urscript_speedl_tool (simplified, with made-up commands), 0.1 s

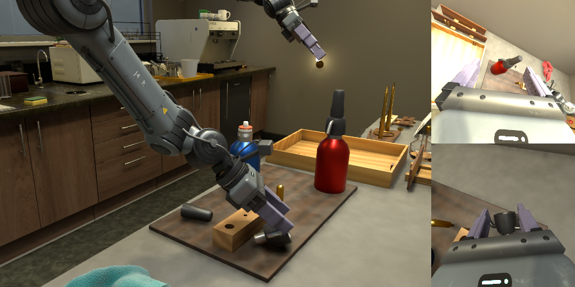R 135 355 657, 74 67 -7, -9 0 -100, 59. L 297 46 1117, 50 63 -60, -49 -37 -79, 94. Base. Camera 432, 0 29 96, 100 0 0

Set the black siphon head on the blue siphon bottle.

right: speedl(in_tool([-0.035, -0.002, 0.063, 0.00, 0.00, 0.00]), a=5)
right: rq_move(94)
left: speedl(in_tool([0.000, 0.000, 0.000, 0.00, 0.00, 0.00]), a=5)
left: rq_move(0)
set_base([0.000, 0.000, 0.00])
